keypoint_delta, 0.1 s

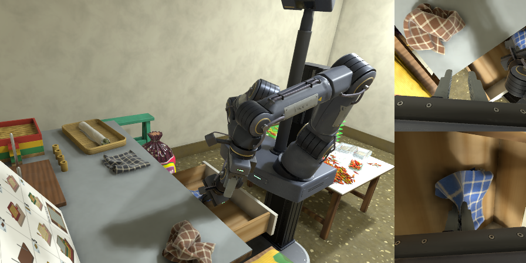R 81 690 939, -36 79 50, -47 -61 63, 3. L 118 439 647, -15 98 11, 7 -10 99, 29. Base. Camera 1390, 3 39 92, 100 -7 0

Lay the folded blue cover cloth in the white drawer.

R500501500508510489492489511 L500500500 B500500500
